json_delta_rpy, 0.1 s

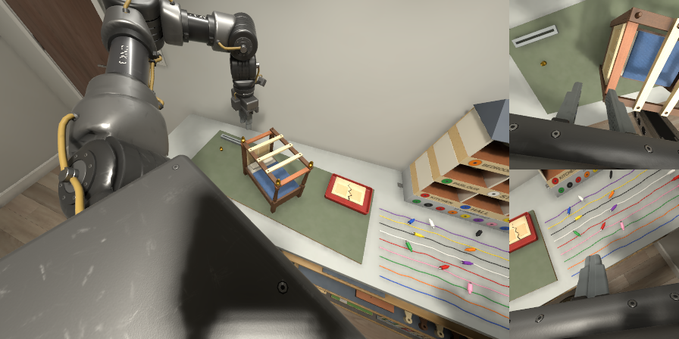R 488 -320 1095, 57 6 -82, 9 -100 -1, 0. L 469 485 1079, -1 0 -100, -21 -98 0, 35. Base. Head 46 53. Camera 101 54 1533, 42 43 -80, 72 -69 0

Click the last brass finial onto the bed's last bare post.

{"left": {"position": {"x": -2.6, "y": 16.1, "z": -17.3}, "rotation": {"roll": -0.1, "pitch": 0.1, "yaw": 0.0}}}
